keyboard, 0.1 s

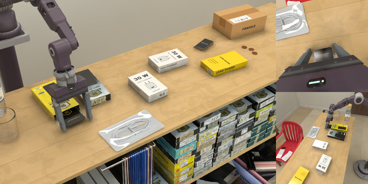R -212 847 965, 13 98 -18, -81 0 -59, 88. Camera 867, -1 60 80, 100 1 0

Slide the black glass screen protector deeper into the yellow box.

> i2 j1
